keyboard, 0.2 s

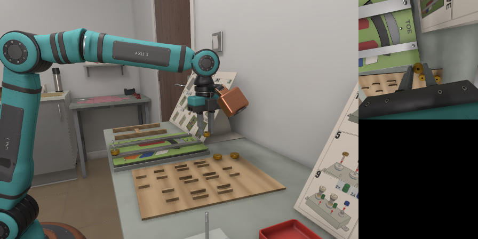R 81 228 761, 0 100 0, 92 0 40, 26. Camera 310, -1 24 97, 100 4 0

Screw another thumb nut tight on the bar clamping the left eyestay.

> a20 f1 w34 q7 x5
